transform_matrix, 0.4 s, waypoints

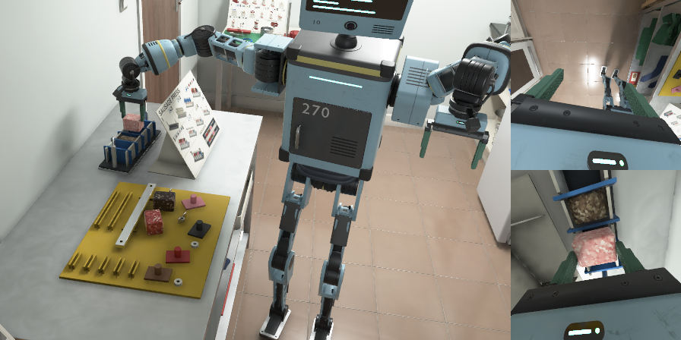R 24 -792 144, -2 0 -100, 11 -99 0, 69. L 479 354 506, 0 0 -100, 0 -100 0, 110. Base. Camera 1676 225 1130, -81 -24 -54, -33 94 7
right matrix: 0.993 0.115 -0.018 0.024 0.115 -0.993 0.002 -0.792 -0.018 -0.004 -1.000 0.144; gripper: 0.069
left matrix: 1.000 0.001 0.001 0.479 0.001 -1.000 0.000 0.354 0.001 0.000 -1.000 0.506; gripper: 0.110
base: 0.000 0.000 0.000

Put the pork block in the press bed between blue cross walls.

right matrix: 0.993 0.114 -0.013 0.024 0.114 -0.993 -0.004 -0.792 -0.013 0.003 -1.000 0.123; gripper: 0.067
left matrix: 1.000 0.001 0.001 0.478 0.001 -1.000 0.000 0.354 0.001 0.000 -1.000 0.505
